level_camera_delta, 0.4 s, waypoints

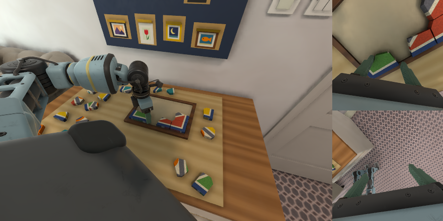R 489 144 -210, 0 100 0, 73 0 -68, 110. L -94 431 395, 1 100 1, 41 1 -91, 73. Base. Head 43 46. Camera 477, 0 71 70, 100 0 0

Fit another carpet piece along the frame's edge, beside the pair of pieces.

R500500500 L527478465500516500497 B500500500
